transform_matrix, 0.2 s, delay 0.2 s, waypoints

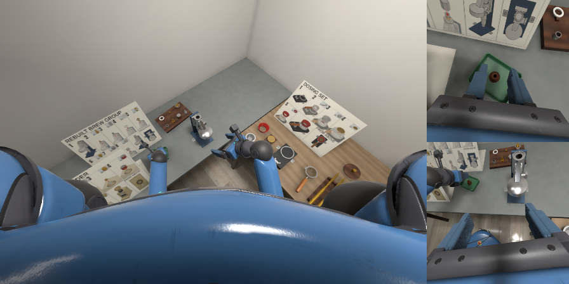R 380 -34 342, 43 56 -70, 78 -63 -3, 94. L 439 359 91, 50 41 -76, 64 -77 0, 38. Base. Camera 91 1 988, 42 0 -91, 1 -100 0
right matrix: 0.457 0.777 0.434 0.380 0.535 -0.629 0.564 -0.034 0.711 -0.026 -0.703 0.342; gripper: 0.094
left matrix: 0.589 0.638 0.495 0.439 0.487 -0.770 0.413 0.359 0.645 -0.002 -0.764 0.091; gripper: 0.038
base: 0.000 0.000 0.000

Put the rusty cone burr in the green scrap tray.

right matrix: 0.455 0.775 0.439 0.380 0.532 -0.632 0.564 -0.034 0.714 -0.023 -0.699 0.342
left matrix: 0.588 0.640 0.494 0.390 0.492 -0.769 0.409 0.319 0.642 0.002 -0.767 0.157; gripper: 0.094
base: -0.001 0.000 -0.001
